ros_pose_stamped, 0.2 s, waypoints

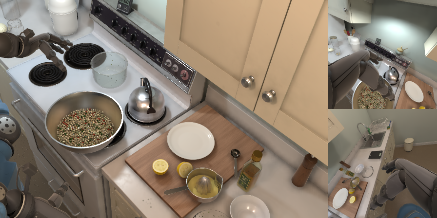R 386 -55 419, 36 70 -62, 68 -65 -34, 96, tips 17 -13 122, 29 106 124, 6 107 125, -18 107 121. L 246 442 474, 74 5 -67, 10 -99 3, 96, tips 17 13 122, 29 -106 124, 6 -107 125, -18 -107 121. Camera 569 -510 1272, 1 68 -73, 100 5 6
right_pose: {position: {x: 0.3863, y: -0.0549, z: 0.4192}, orientation: {x: -0.851, y: -0.289, z: -0.316, w: 0.304}}
right_gripper: {position: 0.0960}
right_thumb: {thumb_x: 0.0168, thumb_y: -0.0127, thumb_z: 0.1219}
right_index: {index_x: 0.0291, index_y: 0.1059, index_z: 0.1235}
right_middle: {middle_x: 0.0056, middle_y: 0.1070, middle_z: 0.1246}
right_ring: {ring_x: -0.0180, ring_y: 0.1068, ring_z: 0.1211}
left_pose: {position: {x: 0.2461, y: 0.4421, z: 0.4738}, orientation: {x: -0.913, y: -0.053, z: -0.403, w: 0.006}}
left_gripper: {position: 0.0960}
left_thumb: {thumb_x: 0.0168, thumb_y: 0.0126, thumb_z: 0.1220}
left_index: {index_x: 0.0291, index_y: -0.1059, index_z: 0.1235}
left_middle: {middle_x: 0.0056, middle_y: -0.1069, middle_z: 0.1246}
left_ring: {ring_x: -0.0180, ring_y: -0.1069, ring_z: 0.1210}

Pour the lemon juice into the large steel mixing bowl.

right_pose: {position: {x: 0.3865, y: -0.0548, z: 0.4193}, orientation: {x: -0.851, y: -0.289, z: -0.316, w: 0.304}}
left_pose: {position: {x: 0.3249, y: 0.4662, z: 0.4738}, orientation: {x: -0.890, y: 0.125, z: -0.435, w: 0.057}}
left_gripper: {position: 0.0588}
left_thumb: {thumb_x: 0.0170, thumb_y: -0.0089, thumb_z: 0.1240}
left_index: {index_x: 0.0268, index_y: -0.0820, index_z: 0.1249}
left_middle: {middle_x: 0.0056, middle_y: -0.0819, middle_z: 0.1246}
left_ring: {ring_x: -0.0158, ring_y: -0.0812, ring_z: 0.1210}
